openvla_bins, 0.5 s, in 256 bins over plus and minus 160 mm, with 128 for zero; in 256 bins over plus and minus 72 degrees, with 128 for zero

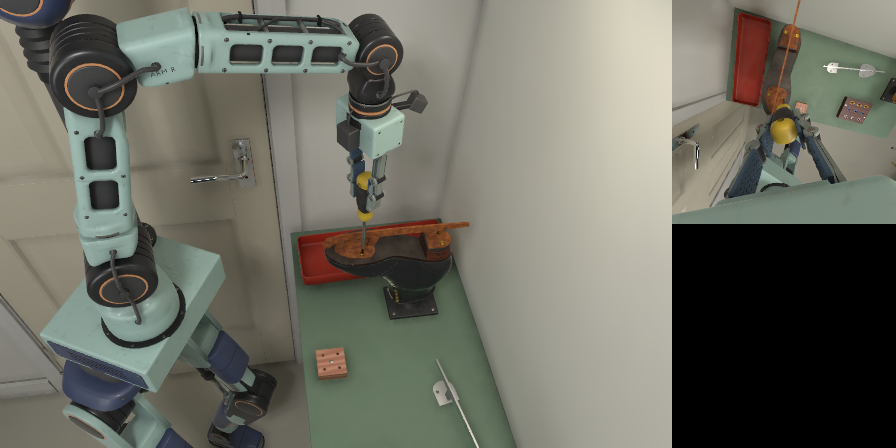R 51 -55 961, 0 65 76, 61 60 -52, 32. Base. Camera 1891, 0 -65 -76

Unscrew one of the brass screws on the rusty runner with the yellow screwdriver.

127 128 128 128 197 209 0 128 128 128
